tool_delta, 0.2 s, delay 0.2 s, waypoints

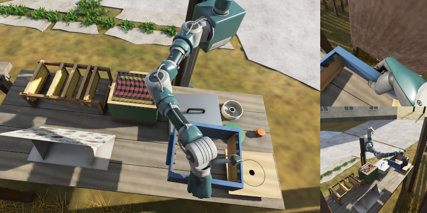R 201 757 107, 22 95 22, -4 24 -97, 12, tips 15 33 123, 20 59 125, 4 59 126, -13 58 122, -28 55 110. Base. Camera 1052, 4 87 49, 100 -5 0

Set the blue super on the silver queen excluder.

R497496496501500500488t500521492i500485494m500490495r501493497l500501500 B425493449
